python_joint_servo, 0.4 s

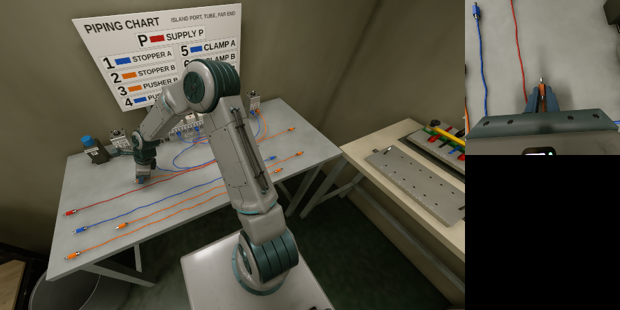R joints 1 40 34 107 1 26 -63, 519 299 15, 4 42 -91, 100 -8 0, 13. Torso joints 480. Base. Head -24 49. Camera -6 118 638, 60 -27 -76, -41 -91 0
arm.servo_j([0.015, 0.696, 0.588, 1.860, 0.026, 0.456, -1.096])
arm.gripper.move(0.013)
torso.move(0.480)
base.move(0.000, 0.000, 0.000)
head.move(-0.421, 0.859)

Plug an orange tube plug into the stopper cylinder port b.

arm.servo_j([0.021, 0.592, 0.578, 1.884, 0.076, 0.481, -0.999])
arm.gripper.move(0.000)
